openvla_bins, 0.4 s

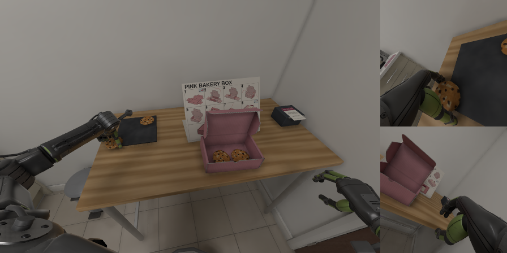R 414 196 444, 2 27 96, 2 -96 27, 35, tips 15 22 124, 24 72 125, 7 71 125, -10 40 67, -21 39 60. L -395 78 732, 0 75 67, 82 38 -43, 93, tips 14 8 124, 24 -101 126, 6 -101 125, -10 -40 66, -21 -40 59. Base. Head 17 42. Camera 1429, 0 -74 -67

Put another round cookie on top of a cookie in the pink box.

128 128 128 128 128 128 92 128 128 128 128 128 128 128 128 128 128 128 128 128 128 128 128 132 131 128 128 128 175 128 122 129 128 125 129 128 127 128 128 128 126 128 128 126 128 128 128 128 128
